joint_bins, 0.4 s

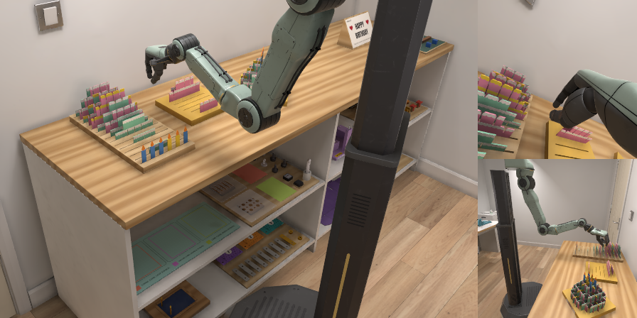R joints 26 16 95 -6 -54 11, 689 -292 166, 32 -14 -94, 77 -54 34, 0, tips 19 42 148, 22 70 150, 8 52 89, -14 48 79. Torso joints 737. Base. Camera -168 1098 914, 29 -78 -56, -93 -37 4

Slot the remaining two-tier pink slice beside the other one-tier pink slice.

91 114 137 83 146 175 0 128 128 128 128 128 128 128 128 128 128 128 128 128 128 128 128
